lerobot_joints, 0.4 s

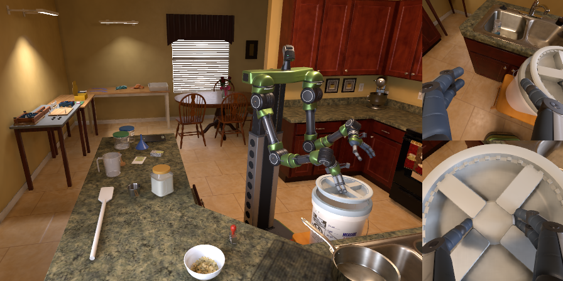R joints -5 24 94 52 -108 68, 638 -54 1066, 41 30 -86, 60 -80 1, 72, tips 0 -43 145, 12 46 147, -12 46 146. L joints 15 2 134 51 -94 80, 562 230 1163, 77 0 -64, 0 -100 0, 99, tips 0 59 146, 12 -58 147, -12 -58 147. Torso joints 720. Base. Camera 1522 -1389 1859, -82 45 -35, 48 88 1
{"right_j1.pos": -4.8, "right_j2.pos": 23.8, "right_j3.pos": 93.9, "right_j4.pos": 51.9, "right_j5.pos": -108.3, "right_j6.pos": 67.9, "right_grip.pos": 57, "right_thumb_x.pos": 0.0, "right_thumb_y.pos": -43.1, "right_thumb_z.pos": 144.8, "right_index_x.pos": 11.5, "right_index_y.pos": 46.1, "right_index_z.pos": 146.5, "right_middle_x.pos": -11.5, "right_middle_y.pos": 46.4, "right_middle_z.pos": 146.3, "left_j1.pos": 14.6, "left_j2.pos": 2.1, "left_j3.pos": 133.6, "left_j4.pos": 50.7, "left_j5.pos": -93.6, "left_j6.pos": 80.1, "left_grip.pos": 79, "left_thumb_x.pos": 0.0, "left_thumb_y.pos": 58.9, "left_thumb_z.pos": 145.6, "left_index_x.pos": 11.5, "left_index_y.pos": -57.5, "left_index_z.pos": 146.8, "left_middle_x.pos": -11.5, "left_middle_y.pos": -57.7, "left_middle_z.pos": 147.0, "t1.pos": 720.0, "forward.pos": 0.0, "left.pos": 0.0, "turn_left.pos": 0.0}

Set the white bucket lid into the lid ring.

{"right_j1.pos": -4.8, "right_j2.pos": 22.5, "right_j3.pos": 91.7, "right_j4.pos": 51.1, "right_j5.pos": -106.1, "right_j6.pos": 64.9, "right_grip.pos": 46, "right_thumb_x.pos": 0.0, "right_thumb_y.pos": -11.0, "right_thumb_z.pos": 137.0, "right_index_x.pos": 11.5, "right_index_y.pos": 18.2, "right_index_z.pos": 142.5, "right_middle_x.pos": -11.5, "right_middle_y.pos": 18.5, "right_middle_z.pos": 142.3, "left_j1.pos": 14.6, "left_j2.pos": 2.0, "left_j3.pos": 133.6, "left_j4.pos": 50.7, "left_j5.pos": -93.5, "left_j6.pos": 80.1, "left_grip.pos": 80, "left_thumb_x.pos": 0.0, "left_thumb_y.pos": 59.2, "left_thumb_z.pos": 145.5, "left_index_x.pos": 11.5, "left_index_y.pos": -57.9, "left_index_z.pos": 146.7, "left_middle_x.pos": -11.5, "left_middle_y.pos": -57.3, "left_middle_z.pos": 146.4, "t1.pos": 720.1, "forward.pos": 0.1, "left.pos": 0.1, "turn_left.pos": 0.0}
